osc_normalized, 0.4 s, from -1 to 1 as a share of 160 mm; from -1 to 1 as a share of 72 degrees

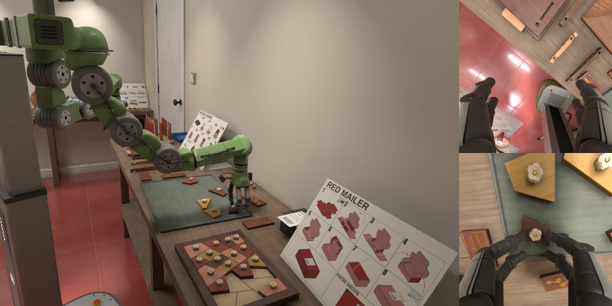R 579 -366 37, 0 0 -100, 38 92 0, 30, tips 19 -23 146, 18 23 146, -18 23 146, -18 -24 146. L 459 462 210, 0 0 -100, 34 -94 0, 126, tips 18 74 147, 18 -74 147, -18 -74 147, -18 74 147. Base. Camera -303 -1172 640, 68 67 -30, 71 -70 4

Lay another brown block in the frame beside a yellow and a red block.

[-0.002, 0.001, -0.023, 0.000, 0.000, 0.000, 0.72, 0.000, 0.023, 0.000, 0.000, -0.028, 0.001, 0.000, -0.023, 0.000, 0.000, 0.022, 0.001, 0.000, 0.000, 0.000, 0.000, 0.000, 0.000, -1.00, 0.000, 0.000, 0.000, 0.000, 0.000, 0.000, 0.000, 0.000, 0.000, 0.000, 0.000, 0.000, 0.000, 0.000, 0.000]
